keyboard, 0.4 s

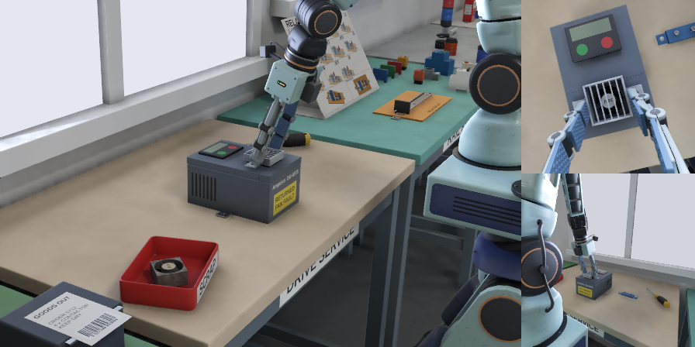R 27 461 1322, -28 95 17, 50 -1 86, 58. Base. Camera 593, 1 36 93, 100 -3 0

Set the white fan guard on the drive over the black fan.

> f5 x9
